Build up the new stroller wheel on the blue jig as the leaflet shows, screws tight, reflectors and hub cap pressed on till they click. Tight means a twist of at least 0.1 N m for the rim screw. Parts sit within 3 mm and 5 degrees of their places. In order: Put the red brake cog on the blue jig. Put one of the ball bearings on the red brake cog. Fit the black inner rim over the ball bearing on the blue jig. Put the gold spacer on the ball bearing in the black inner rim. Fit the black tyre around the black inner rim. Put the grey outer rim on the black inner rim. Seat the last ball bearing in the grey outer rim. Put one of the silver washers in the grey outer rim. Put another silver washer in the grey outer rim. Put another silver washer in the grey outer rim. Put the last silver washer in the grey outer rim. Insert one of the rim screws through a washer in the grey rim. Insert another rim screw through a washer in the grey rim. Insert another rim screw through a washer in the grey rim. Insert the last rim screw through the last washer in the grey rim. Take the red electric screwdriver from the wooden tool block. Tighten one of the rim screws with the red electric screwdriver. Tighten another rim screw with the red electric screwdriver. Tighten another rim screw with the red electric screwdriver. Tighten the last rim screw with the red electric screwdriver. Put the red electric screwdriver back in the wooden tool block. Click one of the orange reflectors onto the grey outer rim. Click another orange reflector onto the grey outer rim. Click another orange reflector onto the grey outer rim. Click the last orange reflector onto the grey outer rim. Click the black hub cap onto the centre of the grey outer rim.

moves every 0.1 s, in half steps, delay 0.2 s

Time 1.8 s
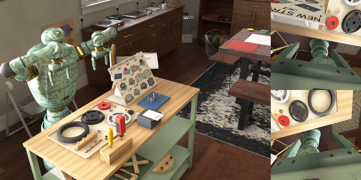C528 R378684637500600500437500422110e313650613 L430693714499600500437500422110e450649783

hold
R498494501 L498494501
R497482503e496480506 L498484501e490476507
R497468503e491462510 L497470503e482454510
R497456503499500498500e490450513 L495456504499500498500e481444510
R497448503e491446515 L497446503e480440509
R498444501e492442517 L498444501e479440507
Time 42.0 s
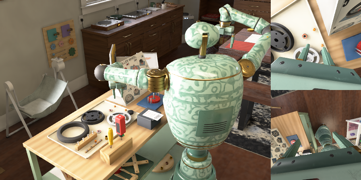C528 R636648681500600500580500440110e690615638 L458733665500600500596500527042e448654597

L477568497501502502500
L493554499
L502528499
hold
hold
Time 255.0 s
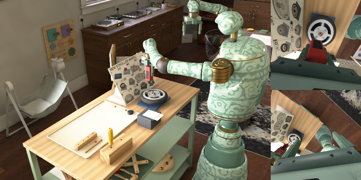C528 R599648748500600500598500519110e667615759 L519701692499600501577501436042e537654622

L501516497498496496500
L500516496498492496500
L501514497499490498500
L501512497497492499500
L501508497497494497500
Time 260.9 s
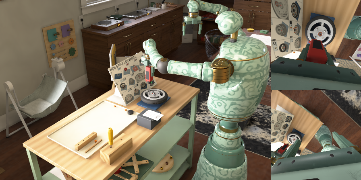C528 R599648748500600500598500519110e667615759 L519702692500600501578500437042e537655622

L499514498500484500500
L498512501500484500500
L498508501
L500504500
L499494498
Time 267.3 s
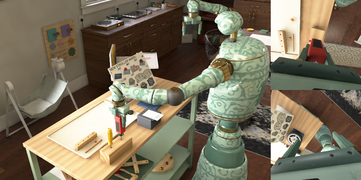C528 R599648748500600500598500519110e667615759 L472717563501600501577500436042e541661542

L499512498
hold
hold
hold
hold
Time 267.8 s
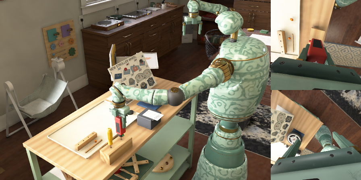C528 R599648748500600500598500519110e667615759 L472717563500600501577500436042e542661542

hold
L497500499
hold
hold
hold
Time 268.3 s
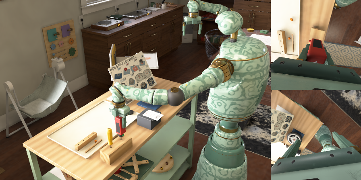C528 R599648748500600500598500519110e667615759 L472717563501600501577499436042e541661543

hold
hold
hold
L500498500
hold
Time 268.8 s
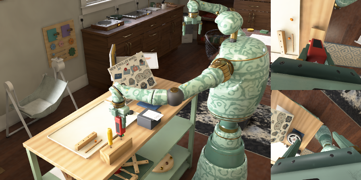C528 R599648748500600500598500519110e667615759 L472717563501600501577500436042e541661543

hold
hold
hold
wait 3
L500498500500500500528
hold
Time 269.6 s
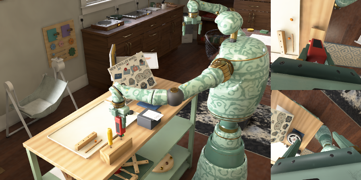C528 R599648748500600500598500519110e667615759 L472717563501600501577500436043e541661542

hold
L502500499
L502498499
L502486499501500502500
L502468499
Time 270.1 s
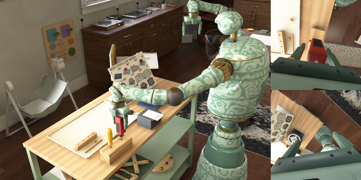C528 R599648748500600500598500519110e667615759 L472716563501600501577500436070e541661542

L502442499
L500424500
L500418500
L500420500
L502434499
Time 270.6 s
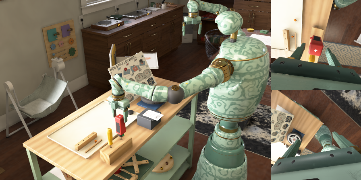C528 R599648748500600500598500519110e667615759 L472701563500600501577501436070e541656542

L503454501
L501476502
L500492500
hold
hold
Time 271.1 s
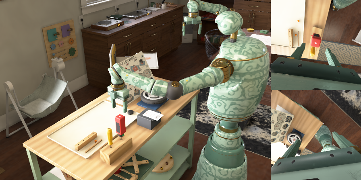C528 R599648748500600500598500519110e667615759 L472690563500600501577500436070e540653543

B500501499
B501506492
B504516478
B508528462
B510538449
B512545439
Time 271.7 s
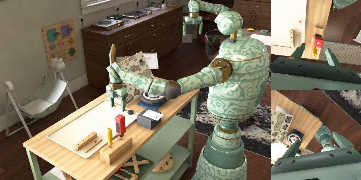C528 R602648746500600500599500513110e670615753 L464690569500600501573501431070e530653545

B514550433
B515553428
B515552430
B514548436
B511540446
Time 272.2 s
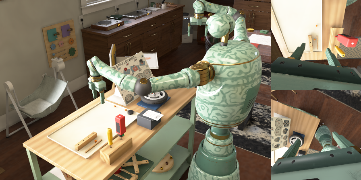C528 R609648737500600500600500491110e678615726 L436690595500600501556500417070e492653559

B508531458
B505520473
hold
hold
hold
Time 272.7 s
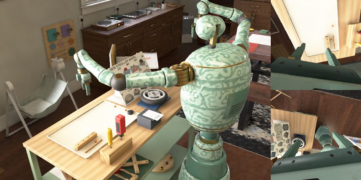C528 R613648731500600500597500475110e680615712 L420691617501600501542500409070e473653571

hold
hold
L520516517500494500496
L545532535500490500489
L562544550500486500500
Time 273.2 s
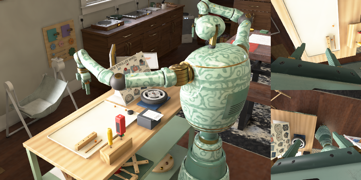C528 R613648731500600500597500476110e680615712 L420691617501600501543500410067e473653570

L570550557500482500494
L573556560500482500500
L576556561500482500494
L576554561502482499500
L576556561502480499493
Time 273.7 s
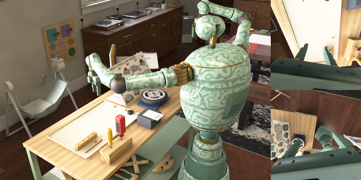C528 R613648731500600500597500476110e680615712 L440705633500600500557500418047e474658569

L573556560502480499500
L574554562500482500494
L575554559500482500500
L573556560500482500493
L569562555502482499500
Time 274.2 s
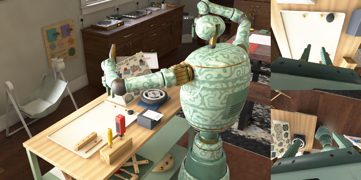C528 R613648731500600500597500476110e680615712 L460720650500600500571500430034e474665579

L563570551502482499500
L549580538500488500500
L532584525500494500500
L518578512
L506562504
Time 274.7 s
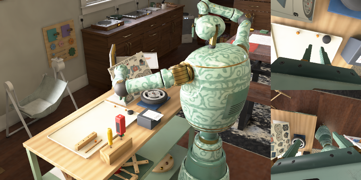C528 R613648731500600500597500476110e680615712 L474738661500600499579499439027e477675590

L500534500
L499510498
hold
hold
hold
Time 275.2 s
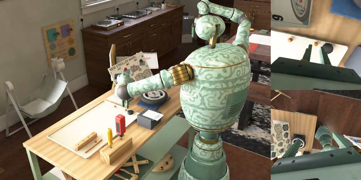C528 R613648731500600500597500476110e680615712 L475749663500600500580500439027e479680592

L500500500
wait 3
L500506500500500500492
L498512501
hold
L499504498
L499508498
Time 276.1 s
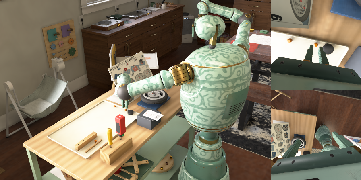C528 R613648731500600500597500476110e680615712 L475751663500600500580500439019e480680592

L499516498
L502518499
L503516501
L500510500
hold
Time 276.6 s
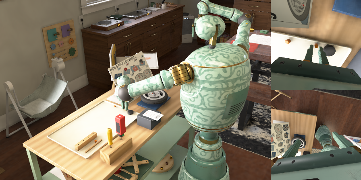C528 R613648731500600500597500476110e680615712 L475754663500600500580500439019e480682592

hold
L500500500501500502481
hold
hold
hold
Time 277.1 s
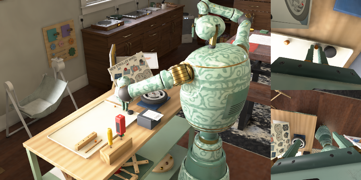C528 R613648731500600500597500476110e680615712 L475755663500600500580500439013e481682593

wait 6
L500470500
L500438500
L503410501
L510402504499500498500
L533412521499498498500
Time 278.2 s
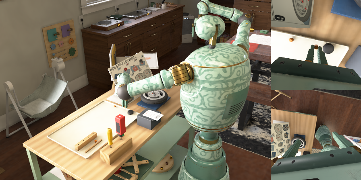C528 R613648731500600500597500476110e680615712 L475744663499600501580501439013e478677591

L554436536499496498500
L575466549500496500500
L587490557500496500500
L590504558500494500500
L590506559500494500500
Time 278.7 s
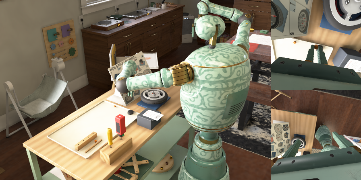C528 R613648731500600500597500476110e680615712 L492730675500600500582500442013e479672601

L590508558500496500500
L590508558502496499500
L590506558502494499500
L590506558502494499500
L589506556502494499500
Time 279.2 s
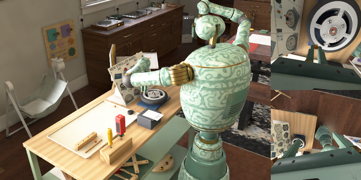C528 R613648731500600500597500476110e680615712 L514732689500600500584500446013e488674621

L586508555
L572506546500496500500
L553502534
L529500516503498501500
L509500505
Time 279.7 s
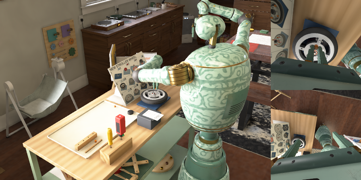C528 R614648731500600500597500476110e680615712 L534734702500600499586499450013e503675637

hold
hold
hold
hold
hold
L501500497
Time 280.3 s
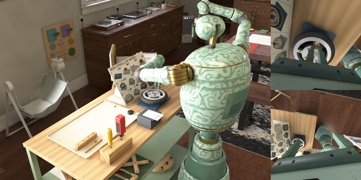C528 R613648731500600500597500476110e680615712 L535734703500600500587500450013e503675637

L501504497
L501508497
L501508497
L504508498
L504508498
L501510497
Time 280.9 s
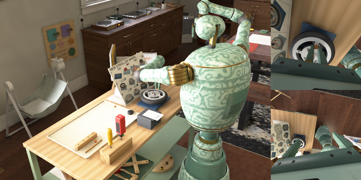C528 R613648731500600500597500476110e680615712 L535736703500600500587500450013e504676637

L499510498
L499510498
L502508499
L502508499
L502510499
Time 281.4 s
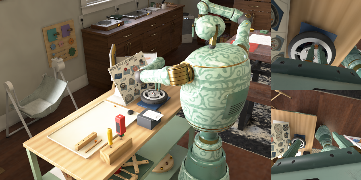C528 R613648731500600500597500476110e680615712 L535739702500600500587500450013e504678637

L501514497499500498500
L499518498
L499520498
L501520497
L500500500
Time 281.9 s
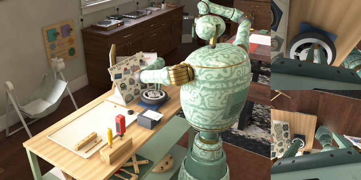C528 R614648730500600500597500476110e680615712 L535739703501600501587500450013e504678637

hold
hold
hold
hold
hold
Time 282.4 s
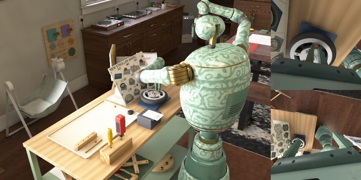C528 R613648731500600500597500476110e680615712 L535739702500600500587500450013e504678637

L502500499500500500510
L502500499500500500509
hold
L499500498
L496484495
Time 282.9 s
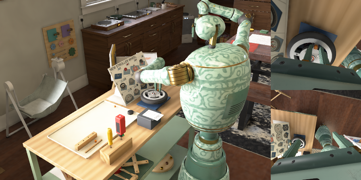C528 R614648731500600500597500476110e680615712 L535739703500600500587500450022e505678637

L492456492
L472446479500502500500
L441464458500504500500
L419484441500506500500
L412496435500506500500
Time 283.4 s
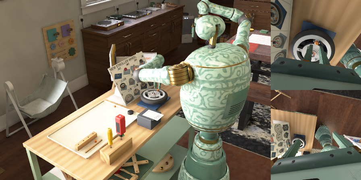C528 R614648731500600500597500476110e680615712 L531731699500600500586500449022e497674632

L411500433497506499503
L411500433497506499500
L411500433498506501500
L411498433498506501500
L411500433
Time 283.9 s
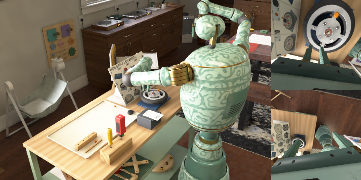C528 R613648731500600500597500476110e680615712 L506730681500600501583500444025e483673611

L414500435500504500500
L411502440500506500500
L408508446498506501500
L411516464498504501500
L422526490500502500500
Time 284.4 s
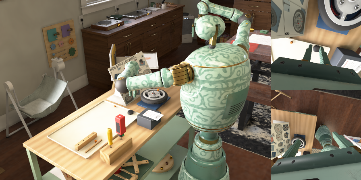C528 R613648731500600500597500476110e680615712 L484731665500600500580500440025e476671592

L432536514500502500500
L442540531
L447542540
L451544543
L454540541
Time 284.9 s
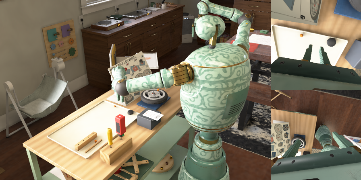C528 R613648731500600500597500476110e680615712 L465739666501600500579499439025e479675597

L459536537
L472524527
hold
L498500505
hold
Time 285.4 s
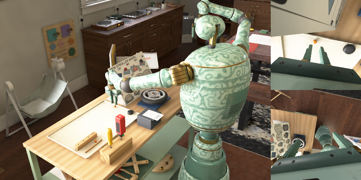C528 R613648731500600500597500476110e680615712 L454749675501600500579499439025e484678611

hold
hold
L502500499
hold
hold
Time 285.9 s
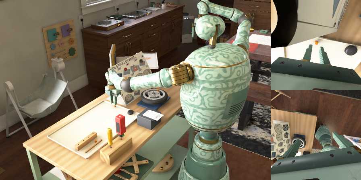C528 R613648731500600500597500476110e680615712 L454749675500600500579500439025e484678611

hold
L503512503
L508524508
L507530506
L501526502
L500516500
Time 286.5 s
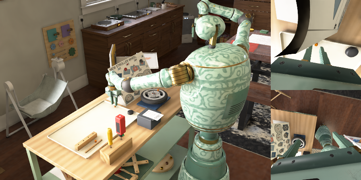C528 R613648731500600500597500476110e680615712 L455753676500600500579500439025e486680613

hold
hold
L501498497499500503475
hold
L500500500500500500500
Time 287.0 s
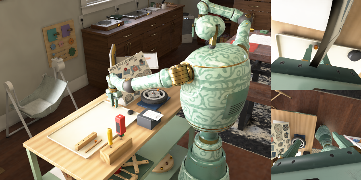C528 R613648731500600500597500476110e680615712 L455755676500600500579500439025e487681613

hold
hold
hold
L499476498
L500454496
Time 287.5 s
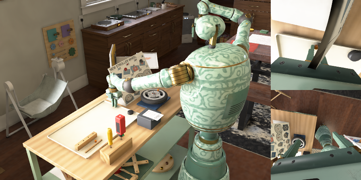C528 R613648731500600500597500476110e680615712 L455755676500600500579500439013e487681614

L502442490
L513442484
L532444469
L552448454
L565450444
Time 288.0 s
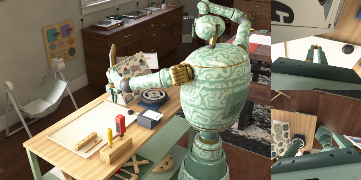C528 R613648731500600500597500476110e680615712 L457743674499600500579501439013e481676604

L573452447
L582462472498494496500
L590472503498488496500
L587488537499482498500
L581502559499480498500
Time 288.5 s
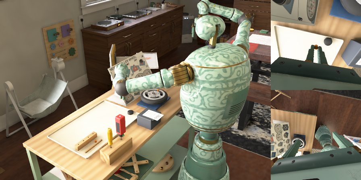C528 R613648731500600500597500476110e680615712 L478730664499600501582501442013e476672591

L577508569500480500500
L574508573500480500500
L574508573500480500500
L574508571502480499500
L574508573503480501500
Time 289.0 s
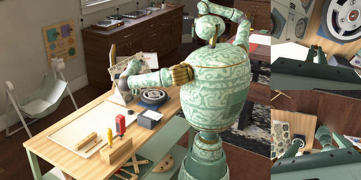C528 R613648731500600500597500476110e680615712 L499732682500600499591500459013e483674612

L571508570503482501500
L559508557503486501500
L544504542502488499500
L525502522
L507500506
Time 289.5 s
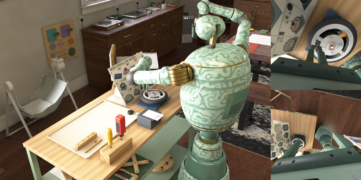C528 R614648731500600500597500476110e680615712 L514734698500600499596500472013e495674629

hold
hold
hold
hold
hold
hold
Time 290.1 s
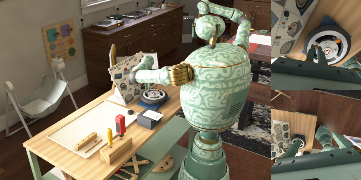C528 R613648731500600500597500476110e680615712 L516734700500600500597500474013e496675630

hold
L500502500
L500506500
L500510500
L500510500
L500510500
L500510500
L502510499
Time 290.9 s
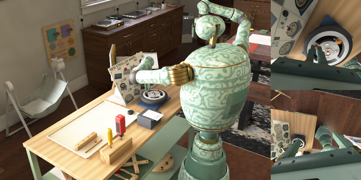C528 R613648731500600500597500476110e680615712 L516737700500600500597500474013e496676630

L502510499
L500510500
L500512500
L500514500
L499518498
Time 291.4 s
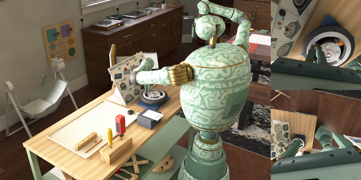C528 R614648731500600500597500476110e680615712 L516739700500600500597500474013e497677630

L499520498
hold
L500500500
hold
hold
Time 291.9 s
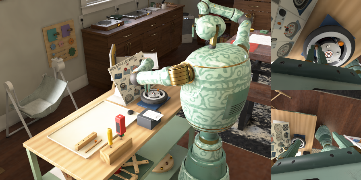C528 R614648731500600500597500476110e680615712 L516739700500600500597500474013e497677630

hold
hold
hold
L502500499501500502510
hold
